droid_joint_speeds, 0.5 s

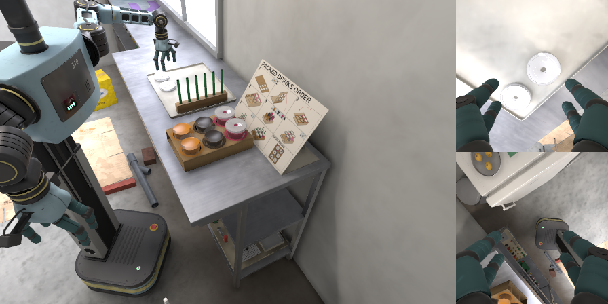R joints 129 102 -103 125 -80 115 21, 307 -412 1188, 0 1 -100, -100 -9 0, 84, tips 18 -50 132, 19 50 131, -19 50 131, -19 -50 131. L joints 85 128 -98 98 -88 78 -134, 167 642 1020, 0 -1 -100, -23 -97 1, 91, tips 19 54 132, 19 -54 131, -19 -54 131, -19 54 131. Torso joints 809. Base. Camera 673 -648 1698, -9 71 -70, 99 14 1

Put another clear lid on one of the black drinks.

[0.00, 0.00, 0.00, 0.00, 0.00, 0.00, 0.00, 0.25, 0.000, 0.000, 0.000, 0.000, 0.000, 0.000, 0.000, 0.000, 0.000, 0.000, 0.000, 0.000, 0.09, -0.07, -0.32, -0.48, 0.12, -0.23, -0.44, 0.18, 0.000, 0.000, 0.000, 0.000, 0.000, 0.000, 0.000, 0.000, 0.000, 0.000, 0.000, 0.000, 0.000, 0.000, 0.000, 0.000]
